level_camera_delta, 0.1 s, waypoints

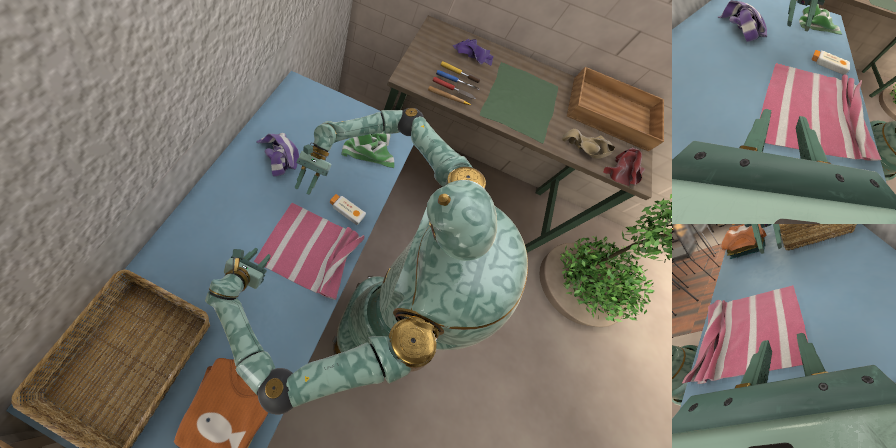R 4 1012 616, -35 57 -74, -90 1 43, 36. L -122 1011 356, 35 57 74, 90 0 -43, 36. Base. Camera 1148, 11 90 43, 99 -12 0

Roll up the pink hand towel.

R480570490500500500500 L490570520 B500500500
